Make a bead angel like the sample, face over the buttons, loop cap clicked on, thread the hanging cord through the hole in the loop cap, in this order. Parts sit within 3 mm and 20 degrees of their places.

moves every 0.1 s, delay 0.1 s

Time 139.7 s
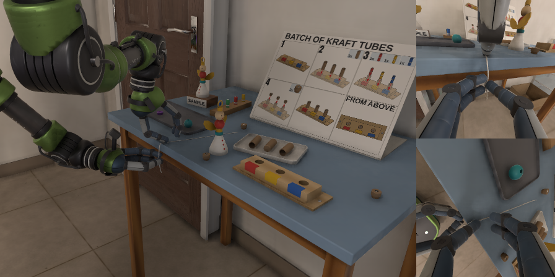C523 R475592468546587518580450532015t500483645i512515647m488516646e446526380 L466609464593514535535500406000t500508646i512494647m488494647e366529442

Lt500491496i500508497m500507497
Lt500491496i500508497
hold
hold
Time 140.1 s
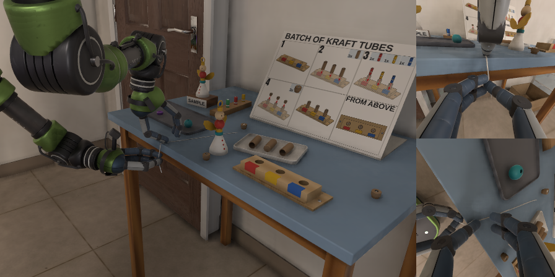C523 R475592468546587518580450532015t500483645i512515647m488516646e446526380 L466609464593514535535500406000t500505645i512497646m488496646e366529442

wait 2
R502492498500501501500t500501500i500498500m500499500
R504484497500503503500t500505498i500496499m500496499
R507478495501508506500t500502500i500499500m500499500
R509478494501513510500t500505499i500497499m500497499 L500498498
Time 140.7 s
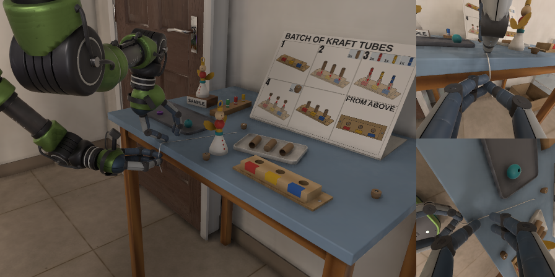C523 R476589468545587518582452530011t500485645i512513646m488514646e446527378 L466609464593514535535500406000t500505644i512497646m488496646e366529442

R511480492501516512500t500500501i500499500m500499500 L496495492
R512482491500517513500t500499500i500501500m500500501 L492489485
R512484490500518513500t500498501m500501501 L490480483498499500500
R513484490501518514500 L492470486496498500500
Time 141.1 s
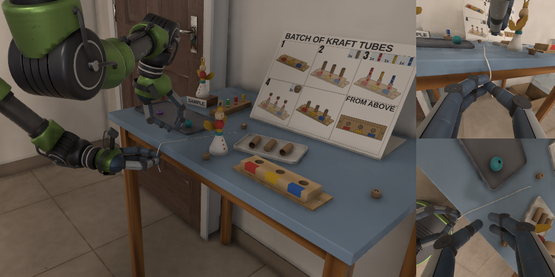C523 R478583464537592515591461514009t500486645i512512646m488513646e447527376 L464608462593514535535500406000t500505644i512497646m488496646e362528440

R514485490501518514500 L496467492490496501500
R515486489501517513500 L499469497485495501500
R515487489501517513500 L503472500482493501500
R515487489501518513500 L506474502481492501500
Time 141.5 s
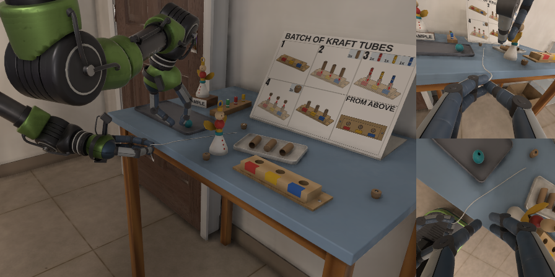C523 R482577459524596514597478488012t500485646i512514646m488514647e447528371 L462596460590524537540491409000t500505644i512497646m488496646e344525435

R515486489501518513500 L509475504480492501500
R514487488501518513500 L511477505480492501500
R515487488501517514500 L514479507480493501500
R515487488501517514500 L516482508480492501500
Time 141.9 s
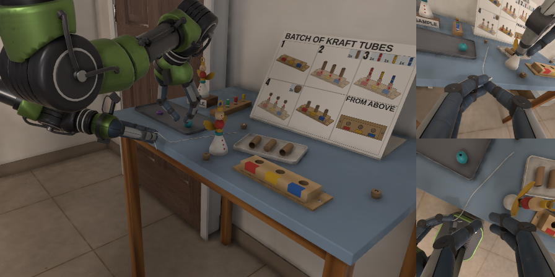C523 R485573454514598516594492468012t500485646i512514646m488514647e447528368 L465589460584539538549477416000t500505644i512497646m488496646e340523436

R515487488501517514500 L518483509480492501500
R515487488500518513500 L519484509480492501500
R515487488500518513500 L519484509480492501500
R515487488501517513500 L518484509480492501500
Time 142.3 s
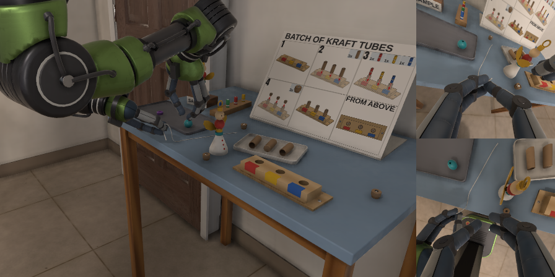C523 R488568449502598521585509449012t500485646i512514646m488514647e446528365 L471584461576555535559464428000t500505644i512497646m488496646e342524437

R515488488501517513500 L518484509479492501500
R515487489501517513500 L518484509479492501500
R516487490501518513500 L518484510479492502500
R517488492501518513500 L518484510480492502500
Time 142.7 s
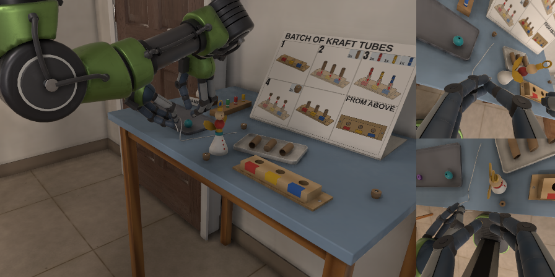C523 R492564444492596527570525433012t500485646i512514646m488514647e444529362 L479578463567569527569454444000t500505644i512497646m488496646e348526438

R518488494501518513500 L518485510480492502500
R518488497501517513500 L517485509479492501500
R518489500501517513500 L517485510479492501500
R518491504500517514500 L517485510479492501500
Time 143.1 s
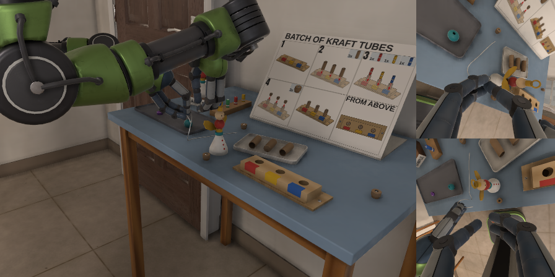C523 R498559440484592536548539422012t500485646i512514646m488514647e443529360 L486573464558580516578451462000t500505644i512497646m488496646e357528440

R518492507500517514500 L518485510480492502500
R517494510501518513500 L517485510480492502500
R516496512501518513500 L517485510480492502500
R513497514501518513500 L517485510480492501500
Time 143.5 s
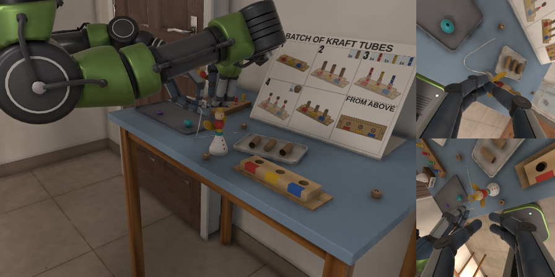C523 R505556440478586545524550416012t500485646i512514646m488514647e445529361 L493568465549587501586452481000t500505644i512497646m488496646e368529443

R512498515501517512500 L516485509481493501500
R510499514501515511500 L514487508483494501500
R506500509501510507500 L509492505489496501500
R502499504 L504495502
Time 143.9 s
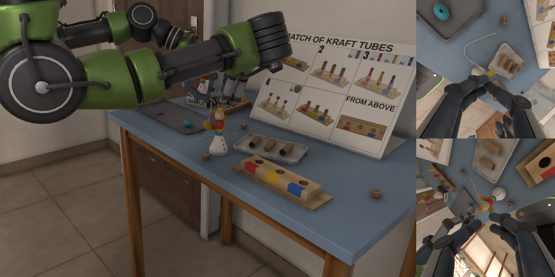C523 R511556444476580556496556418012t500485646i512514646m488514647e446528362 L501563466541590484591459501000t500505644i512497646m488496646e381528447

hold
hold
hold
hold
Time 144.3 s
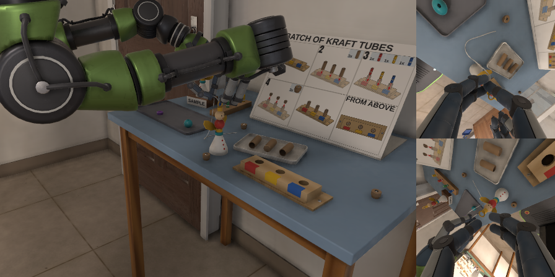C523 R512556445477579557493557418012t500485646i512514646m488514647e446528362 L501562466540590482592460503000t500505644i512497646m488496646e381528448

L499500500
R499500500
R499500500
hold
hold
